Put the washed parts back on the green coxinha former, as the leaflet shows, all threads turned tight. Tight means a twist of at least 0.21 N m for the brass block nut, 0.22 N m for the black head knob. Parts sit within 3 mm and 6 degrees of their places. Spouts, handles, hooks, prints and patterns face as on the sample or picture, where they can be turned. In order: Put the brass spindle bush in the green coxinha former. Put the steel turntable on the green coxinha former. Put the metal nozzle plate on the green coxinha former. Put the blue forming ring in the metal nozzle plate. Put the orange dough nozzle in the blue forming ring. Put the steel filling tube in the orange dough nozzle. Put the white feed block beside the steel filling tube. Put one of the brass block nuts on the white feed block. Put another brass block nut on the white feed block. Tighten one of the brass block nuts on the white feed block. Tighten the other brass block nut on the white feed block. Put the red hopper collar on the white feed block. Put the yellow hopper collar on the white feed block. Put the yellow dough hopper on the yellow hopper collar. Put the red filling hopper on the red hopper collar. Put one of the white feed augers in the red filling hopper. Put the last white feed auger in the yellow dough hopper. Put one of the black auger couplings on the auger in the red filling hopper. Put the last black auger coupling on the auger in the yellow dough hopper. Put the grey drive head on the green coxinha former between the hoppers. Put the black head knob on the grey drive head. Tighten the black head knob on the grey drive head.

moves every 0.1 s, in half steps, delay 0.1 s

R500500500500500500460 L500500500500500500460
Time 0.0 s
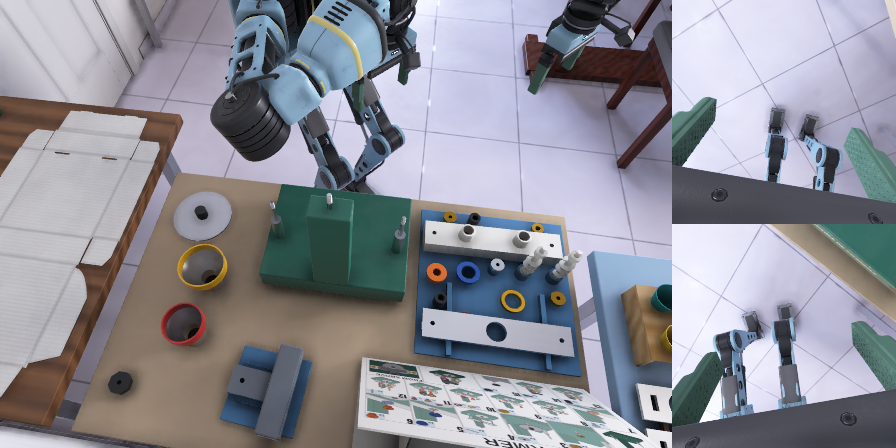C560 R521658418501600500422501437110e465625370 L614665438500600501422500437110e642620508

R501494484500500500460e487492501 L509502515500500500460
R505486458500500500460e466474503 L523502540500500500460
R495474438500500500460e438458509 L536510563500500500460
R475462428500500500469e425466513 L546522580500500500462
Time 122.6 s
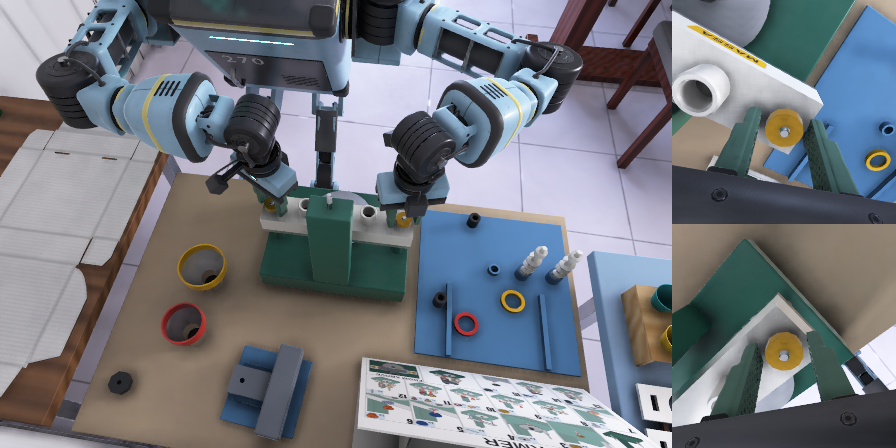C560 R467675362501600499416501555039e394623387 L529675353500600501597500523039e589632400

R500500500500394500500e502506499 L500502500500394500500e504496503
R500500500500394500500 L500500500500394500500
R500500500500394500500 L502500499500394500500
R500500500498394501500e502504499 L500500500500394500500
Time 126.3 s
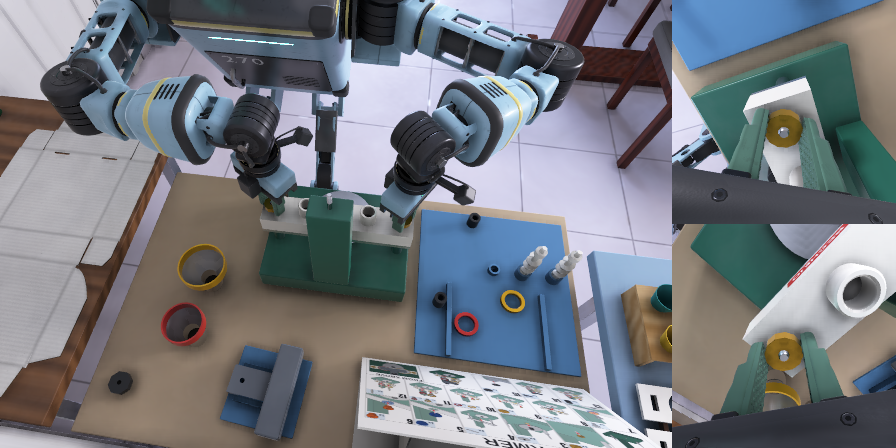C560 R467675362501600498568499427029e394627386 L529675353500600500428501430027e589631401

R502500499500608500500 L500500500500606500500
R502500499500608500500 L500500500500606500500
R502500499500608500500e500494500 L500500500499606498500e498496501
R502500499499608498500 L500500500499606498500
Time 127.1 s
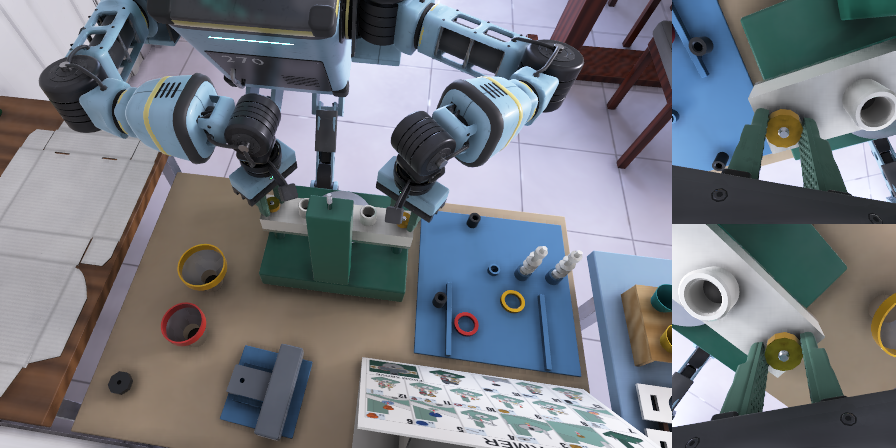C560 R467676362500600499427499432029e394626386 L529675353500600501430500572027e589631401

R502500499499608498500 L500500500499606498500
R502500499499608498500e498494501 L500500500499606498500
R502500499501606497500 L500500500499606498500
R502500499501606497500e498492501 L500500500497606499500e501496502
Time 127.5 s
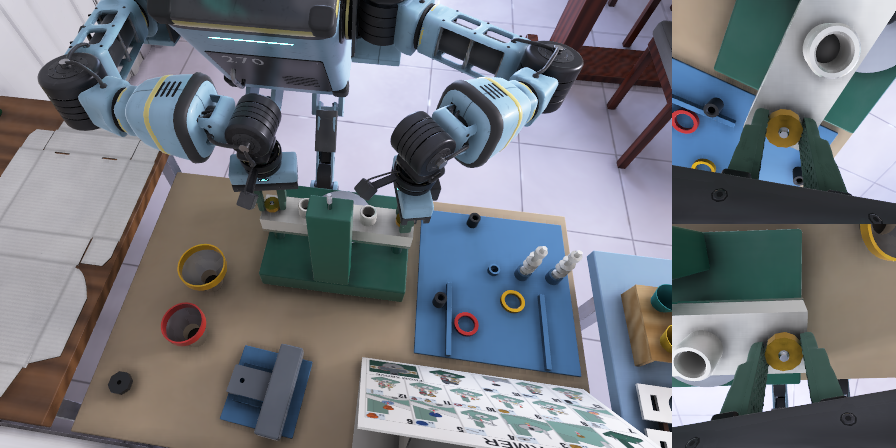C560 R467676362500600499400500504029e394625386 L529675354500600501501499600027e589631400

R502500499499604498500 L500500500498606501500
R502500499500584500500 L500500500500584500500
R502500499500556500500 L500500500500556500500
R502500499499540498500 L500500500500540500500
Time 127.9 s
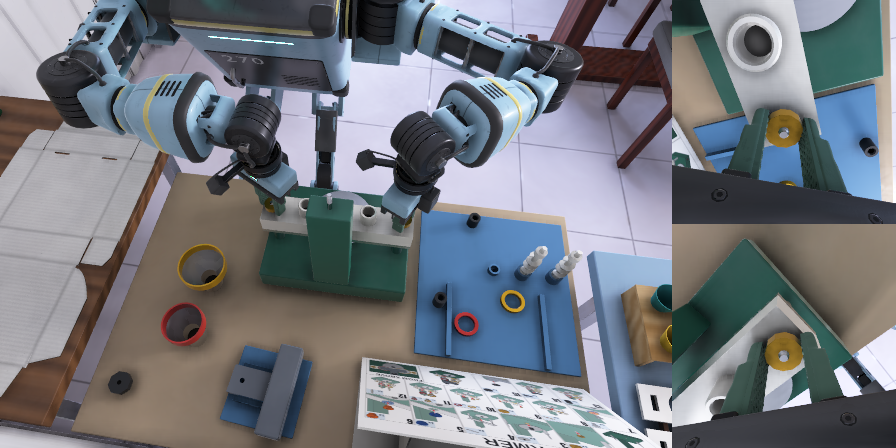C560 R467676362500600499424501565029e394623387 L529675354500600501563499578027e589631400

R502500499500536500500 L500500500500534500500
R502500499500534500500 L500500500500534500500
R502500499499534498500e498492501 L500500500500536500500
R502500499499524498500 L500500500500558500500e500496500
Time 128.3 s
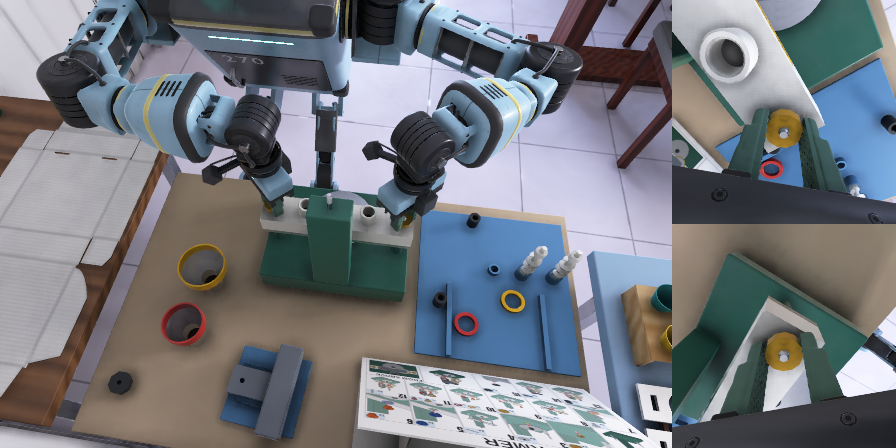C560 R467676362500600499444501583029e394623387 L529675354500600501581499558027e589632400

L500502500500586500500
L500502500500602500500
L500502500500604500500
L500502500500572500500
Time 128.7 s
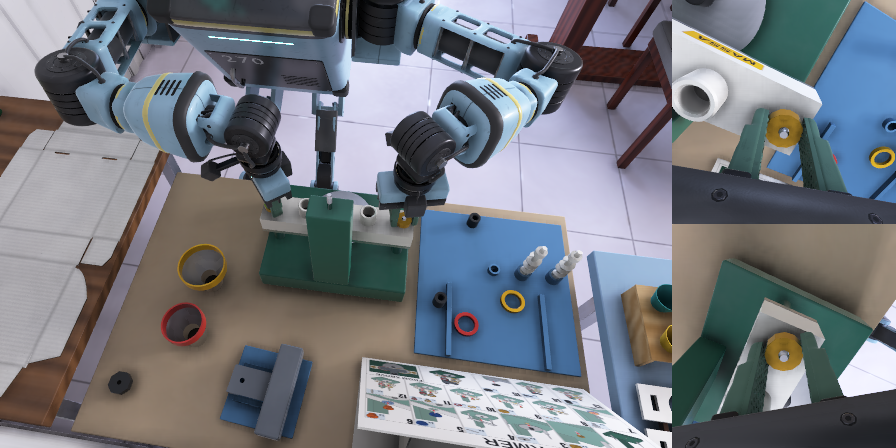C560 R467676362500600499451501587029e394622387 L529675354500600501600500499027e589632400

L500500500500530500500
hold
hold
R502500499500498500510 L500500500500500500512
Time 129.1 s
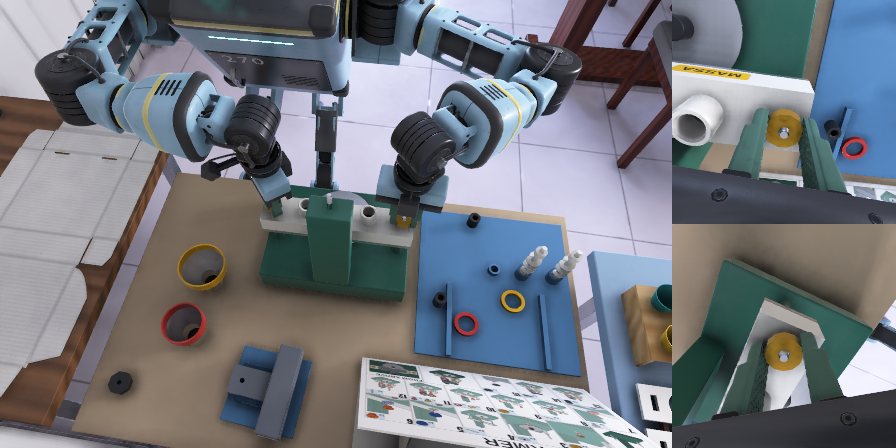C560 R467676362500600499451501587029e394622387 L529675354500600501597500476027e589633400

hold
hold
hold
R497500499500484500500 L500500500500484500500e500494500
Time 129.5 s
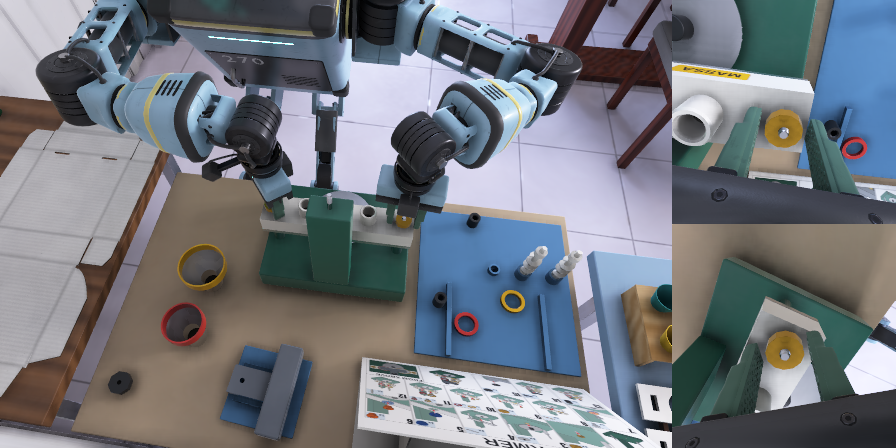C560 R467676362500600499450501587039e394622387 L529675354500600501597500476039e589633400

R498500501500444500500 L500500500500444500500
R500500500500410500500 L500500500498408501500
R500500500500396500500e498502501 L500500500500394500500e500498500
R500502500500394500500 L502500499500394500500
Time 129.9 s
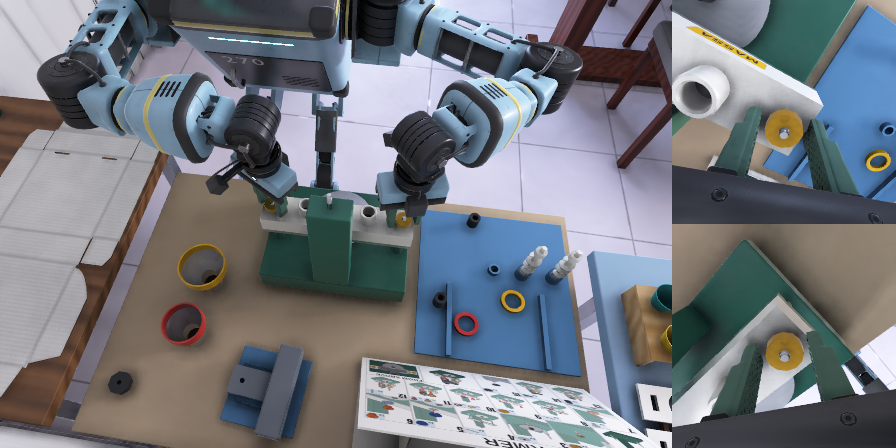C560 R467676362500600499417501555039e394624386 L529675354500600500597500523039e589632400

R500500500500394500500 L499500498500394500500
R500502500500392500500e498506501 L500502500500394500500e499496498
R500500500500392500500 L500500500500394500500
R500500500500394500500 L500500500500394500500
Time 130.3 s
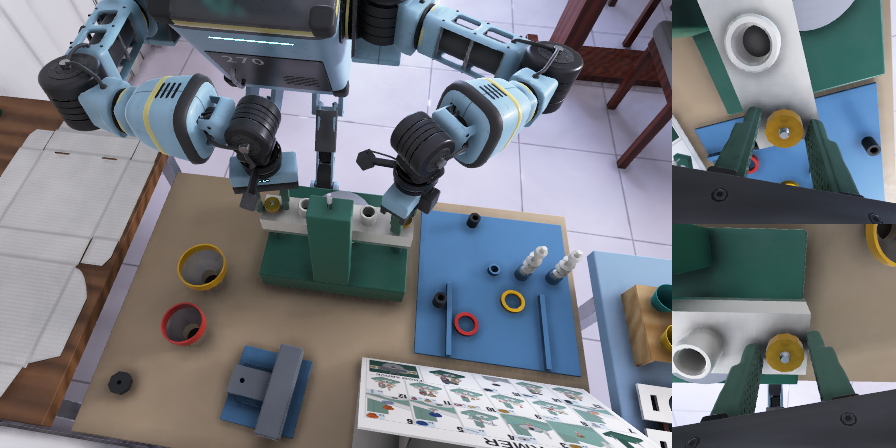C560 R467676362500600499402500480039e394625386 L529675354500600500553500585039e589632400

R500500500500394500500e502504499 L500500500501394502500
R500500500500394500500 L500500500501394502500
R500498500498394501500 L500500500500394500500e500492500
R500500500498394501500e500500500 L500500500500394500500
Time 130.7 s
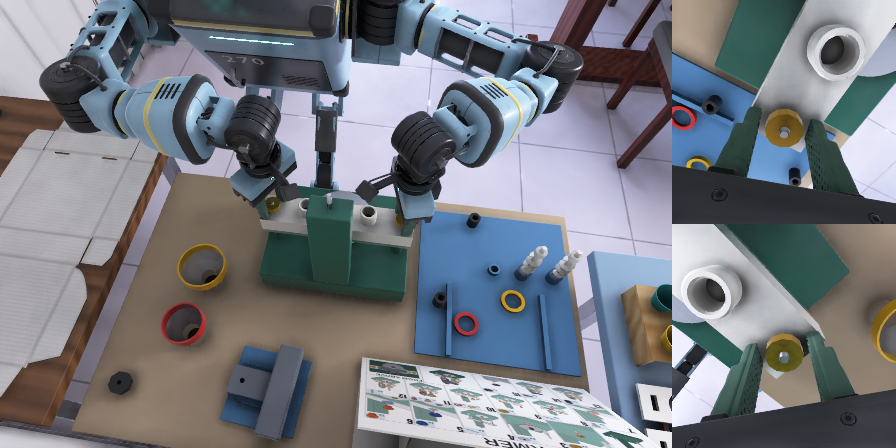C560 R467676362500600499445499417039e394626386 L529675354500600500477500597039e589632401

R500500500500394500500 L500498500500394500500
R500500500500394500500 L500500500500392500500
R500502500500394500500e502500499 L500502500500392500500
R500500500500394500500 L500500500500394500500
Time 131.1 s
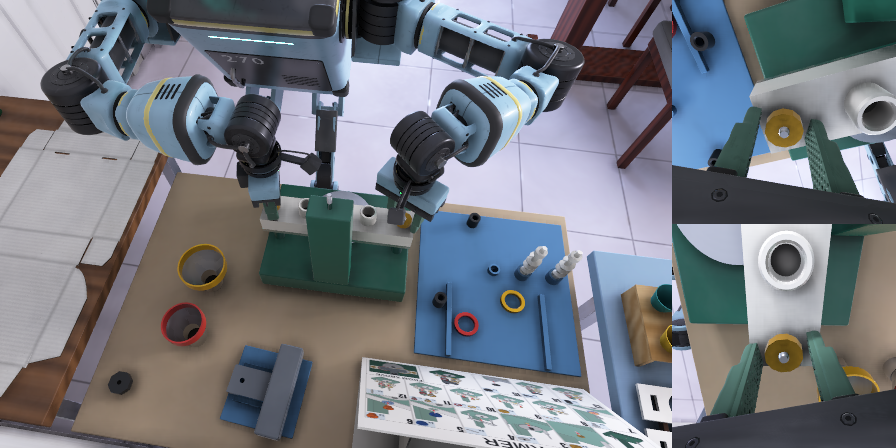C560 R467676362501600499520498402039e394627386 L529675354501600500415500552039e589631401

R500498500500394500500 L500500500501394502500
R500500500500394500500 L500500500501394502500e500496500
R500502500500394500500e500500500 L500500500500394500500
R500500500500410500500 L500498500500394500500
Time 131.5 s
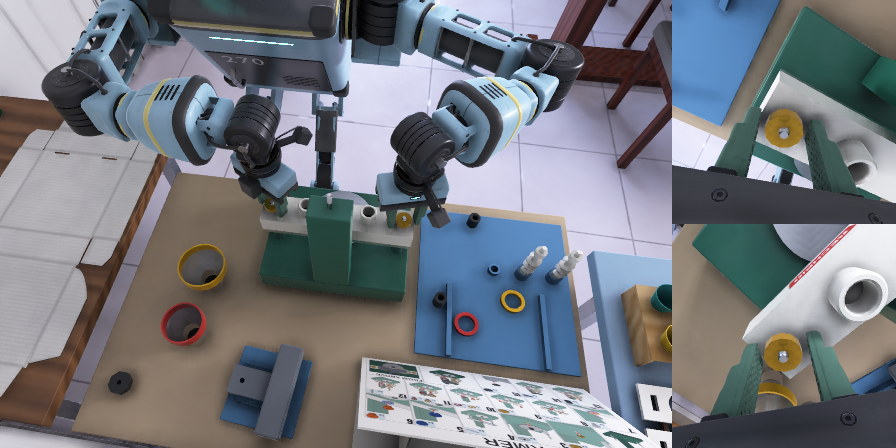C560 R467676362501600499583499445039e394628386 L529675354500600501403501477039e589631401

R500498500498450501500 L500500500500394500500
R500502500500484500500 L500502500500394500500
L500500500500394500500
R500500500 L500500500500410500500e500494500
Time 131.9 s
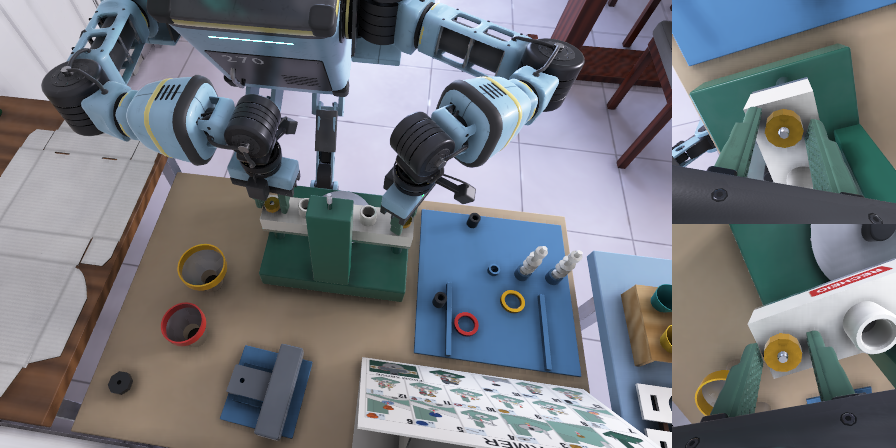C560 R467676362501600499597499474039e394627386 L529675354501600501447501415039e589630400

L500500500500450500500
L500500500498484501500
hold
hold
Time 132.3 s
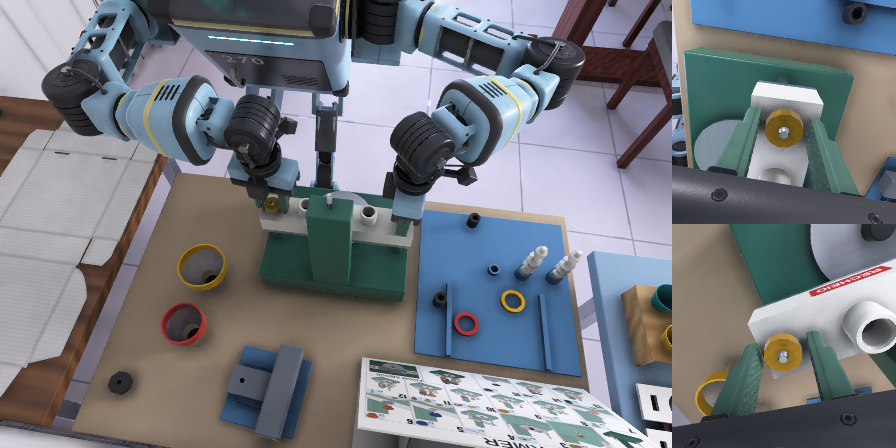C560 R467676362501600499597499474039e394628386 L529675354500600500477500403039e589630401

R500500500500500500461 L500500500500500500461
hold
hold
hold
